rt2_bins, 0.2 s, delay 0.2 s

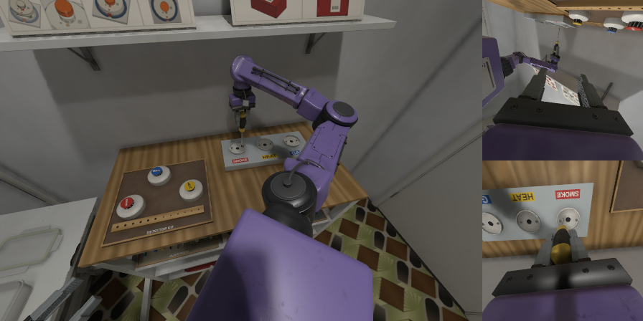R 355 -593 227, 0 0 -100, 70 71 0, 30. L 397 81 193, 0 -100 -6, 100 0 -1, 60. Base. Head -62 49. Camera 87 -69 646, 30 -58 -76, -89 -46 0

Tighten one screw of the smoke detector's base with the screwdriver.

0 129 127 128 128 127 208 199 128 128 128 128 128 128 91 128 128 128 128 128
